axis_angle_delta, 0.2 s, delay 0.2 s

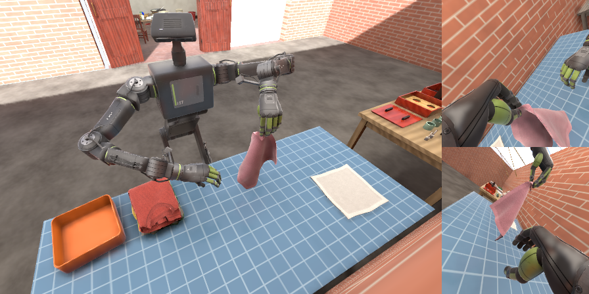R 520 -77 952, 14 42 -89, 29 85 45, 50, tips 15 14 124, 21 79 126, 4 79 125, -12 80 121, -28 82 110. L 533 139 1143, 18 -8 -98, -87 44 -20, 1, tips 13 -38 125, 20 -52 126, 3 -55 127, -13 -47 122, -27 -49 109. Base. Camera 990 -262 1607, -66 33 -68, 44 90 0

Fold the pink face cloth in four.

right position: 0.0 1.4 -0.4; rotation: 0.95 -0.24 0.21 1.5; gripper: 5.0; thumb: 0.0 0.0 0.0; index: 0.0 0.0 0.0; middle: 0.0 0.0 0.0; ring: 0.0 0.1 0.0; little: 0.0 0.0 0.0
left position: 0.1 2.2 1.8; rotation: -0.28 -0.45 0.85 6.0; gripper: 0.0; thumb: 0.7 -3.4 -1.6; index: -0.1 1.9 -0.9; middle: 0.1 1.2 -0.6; ring: 0.0 0.0 0.0; little: 0.0 0.0 0.0
base: 0.0 0.0 0.0
